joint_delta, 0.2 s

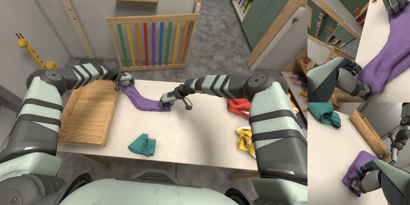R joints 94 13 36 73 0 -28 -97, 519 -30 16, 0 1 -100, 1 100 1, 17, tips 13 28 104, 17 58 105, 4 55 105, -11 52 102. L joints 90 27 41 57 5 -21 -78, 638 206 23, 1 0 -100, -72 70 -1, 45, tips 13 -10 104, 18 -68 105, 3 -68 105, -10 -68 103. Torso joints 748. Base. Head 5 58. Camera 124 7 687, 52 5 -85, 9 -100 0

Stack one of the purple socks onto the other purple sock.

R497498500496500500500501t500500500i500501500m500500500r500500500 L489494501487496498501500t500500500i500499500m500500500r500500500 B500500500
